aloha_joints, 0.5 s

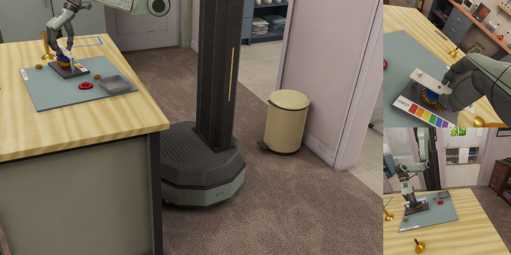R joints 24 9 96 24 -77 -33, 597 -125 853, -1 7 -100, 98 19 0, 22, tips 20 36 148, 30 77 150, 8 77 150, -14 50 72. Torso joints 706. Base. Camera 820 1522 1418, -40 -76 -52, -89 45 2
[0.427, 0.165, 1.678, 0.416, -1.341, -0.582, 0.19, 0.020, 0.036, 0.148, 0.030, 0.077, 0.150, 0.008, 0.077, 0.150, -0.014, 0.050, 0.072, 0.706, 0.000, 0.000, 0.000]

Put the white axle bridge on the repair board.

[0.423, 0.182, 1.762, 0.406, -1.432, -0.536, 0.07, 0.022, 0.058, 0.142, 0.030, 0.066, 0.146, 0.007, 0.064, 0.145, -0.014, 0.051, 0.067, 0.706, 0.000, 0.000, 0.000]
